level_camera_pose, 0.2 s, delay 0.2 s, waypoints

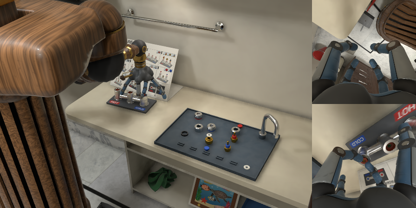R -135 992 1636, 0 100 0, 26 0 97, 14, tips 0 -17 163, 124 0 174, 0 17 163, -120 0 174. L -534 791 1472, 0 100 0, 77 0 -63, 60, tips 0 40 179, 39 0 179, 0 -40 179, -40 0 179. Base. Camera 1067, -3 54 84, 100 6 0
R466748659500600500526500597014t500500500i500500500m500500500r500500500 L366698618500600500577500437060t500500500i500500500m500500500r500500500 B500500500

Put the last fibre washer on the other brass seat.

R466748659500600500524500597018t500498500m500502500 L366698618500600501578500437060
